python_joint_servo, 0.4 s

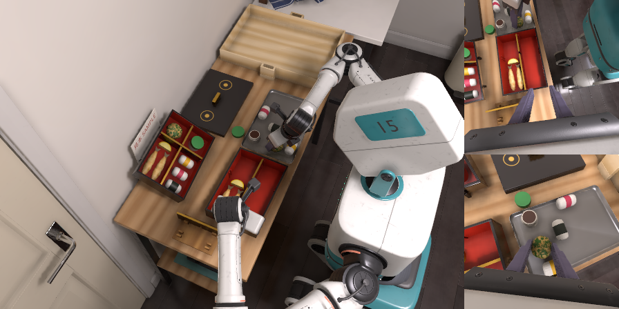R joints 87 47 -89 130 -112 99 112, 414 -206 26, 32 -19 -93, -50 -87 0, 50. L joints 107 57 -85 119 -62 85 -30, 363 149 158, -3 -34 -94, -100 8 0, 41. Torso joints 271. Camera 168 577 1294, 25 -46 -85, -90 -43 -3
right.servo_j([1.524, 0.815, -1.559, 2.271, -1.959, 1.724, 1.951])
right.gripper.move(0.050)
left.servo_j([1.872, 1.001, -1.485, 2.082, -1.084, 1.478, -0.516])
left.gripper.move(0.041)
torso.move(0.271)

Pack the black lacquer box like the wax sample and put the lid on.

right.servo_j([1.597, 0.758, -1.507, 2.235, -1.857, 1.779, 1.954])
left.servo_j([1.872, 1.002, -1.484, 2.081, -1.083, 1.479, -0.518])
